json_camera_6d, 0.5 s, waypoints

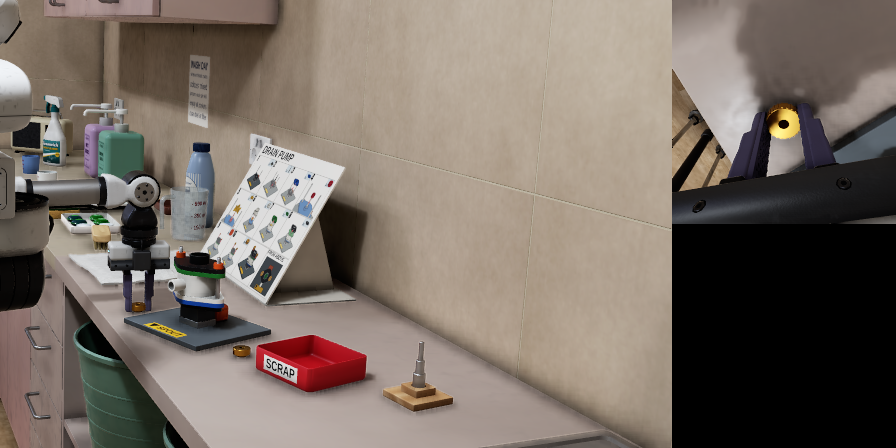R -379 154 1889, -5 98 18, 94 -2 34, 26. Base. Camera 1434, 6 -98 -18
{"arm": {"position": [-0.379, 0.154, 1.889], "rotation": [-0.340, -0.191, 0.921, 0.939, -0.016, 0.344], "gripper": 0.026}, "base": [0.000, 0.000, 0.000]}

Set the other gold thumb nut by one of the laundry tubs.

{"arm": {"position": [-0.379, 0.155, 1.889], "rotation": [-0.342, -0.190, 0.920, 0.938, -0.015, 0.345], "gripper": 0.043}, "base": [0.000, 0.000, 0.000]}
